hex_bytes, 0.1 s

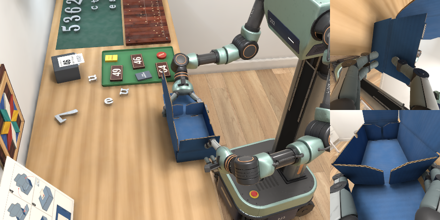R 84 1105 1130, 10 41 -91, -99 0 -11, 126, tips 0 -86 138, 12 92 135, -12 88 138. L 153 1040 864, -37 55 75, -20 -83 52, 29, tips 0 24 146, 12 -23 147, -12 -23 146. Base. Camera 1957, 0 69 72, 100 0 0

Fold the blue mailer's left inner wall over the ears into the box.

8008008008008008000008007EE80280080080080080080082D84586389478688AC2F800800800800800800800800800800800800
